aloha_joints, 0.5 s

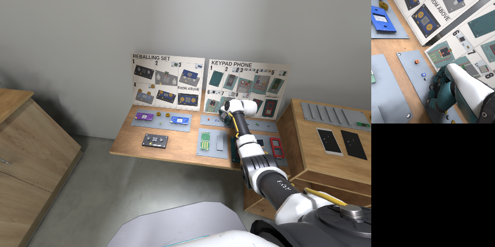R joints 31 16 58 27 -56 -23, 592 -351 1, 0 0 -100, 98 18 0, 11, tips 17 29 106, 18 65 108, 6 43 74, -10 40 66, -22 39 60. Torso joints 448. Base. Camera 67 -20 701, 61 -12 -78, -20 -98 0
[0.546, 0.276, 1.014, 0.468, -0.970, -0.393, 0.11, 0.017, 0.029, 0.106, 0.018, 0.065, 0.108, 0.006, 0.043, 0.074, -0.010, 0.040, 0.066, -0.022, 0.039, 0.060, 0.448, 0.000, 0.000, 0.000]

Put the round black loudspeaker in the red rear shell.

[0.552, 0.272, 0.985, 0.471, -0.949, -0.405, 0.11, 0.018, 0.029, 0.107, 0.018, 0.065, 0.108, 0.006, 0.043, 0.074, -0.010, 0.041, 0.067, -0.021, 0.040, 0.059, 0.448, 0.000, 0.000, 0.000]
